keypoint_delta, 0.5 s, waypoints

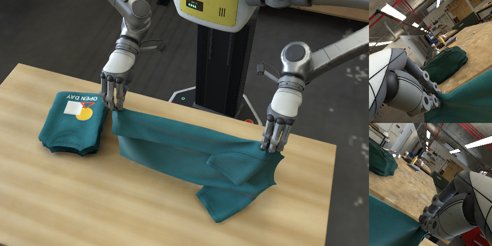R -184 817 668, -16 85 -50, -27 -52 -81, 0, tips 17 44 134, 25 51 135, 7 53 136, -11 51 131. L 211 816 538, -16 85 -49, 27 52 81, 0, tips 17 -43 135, 27 -56 136, 6 -54 137, -11 -51 131. Base. Camera 1908, 0 80 60, 100 0 0

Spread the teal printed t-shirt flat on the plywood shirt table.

R487454460497497492495490487t505538479i492478489m498486492r500500500 L486454459497496492498494493t506458477i492526488m499514492r500500500 B500500500
